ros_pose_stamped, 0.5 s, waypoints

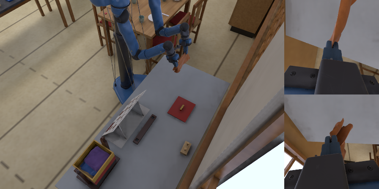R 523 -97 283, 33 21 -92, -94 6 -33, 3. L 521 88 280, 34 -19 -92, -94 -8 -33, 3. Base. Camera 957 -1233 1531, -33 48 -82, 83 56 0
right_pose: {position: {x: 0.5227, y: -0.0965, z: 0.2833}, orientation: {x: -0.683, y: 0.702, z: -0.042, w: 0.197}}
right_gripper: {position: 0.0027}
left_pose: {position: {x: 0.5206, y: 0.0880, z: 0.2797}, orientation: {x: -0.708, y: 0.678, z: -0.192, w: 0.050}}
left_gripper: {position: 0.0028}
base: {forward: 0.0000, left: 0.0000, turn_left: 0.000}

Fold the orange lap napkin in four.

right_pose: {position: {x: 0.5228, y: -0.1037, z: 0.2833}, orientation: {x: -0.689, y: 0.698, z: -0.044, w: 0.192}}
right_gripper: {position: 0.0057}
left_pose: {position: {x: 0.5213, y: 0.0886, z: 0.2797}, orientation: {x: -0.711, y: 0.675, z: -0.190, w: 0.049}}
left_gripper: {position: 0.0000}
base: {forward: -0.0004, left: -0.0003, turn_left: 0.000}
